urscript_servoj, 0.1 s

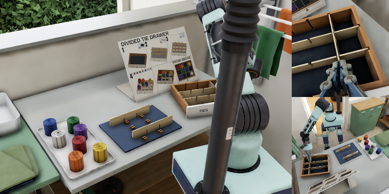R joints 6 53 -43 112 -69 -48 57, 540 -303 57, 60 -4 -80, -5 -100 1, 2. Torso joints 386. Base. Camera -555 484 816, 81 -29 -51, -33 -94 1
servoj([0.1086, 0.9244, -0.7486, 1.9543, -1.2067, -0.8440, 0.9960])
rq_move(252)
set_torso([0.386])
set_base([0.000, 0.000, 0.0000])

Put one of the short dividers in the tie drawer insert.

servoj([0.1099, 0.9291, -0.7460, 1.9552, -1.1984, -0.8450, 0.9883])
rq_move(233)
set_base([0.000, 0.000, -0.0005])
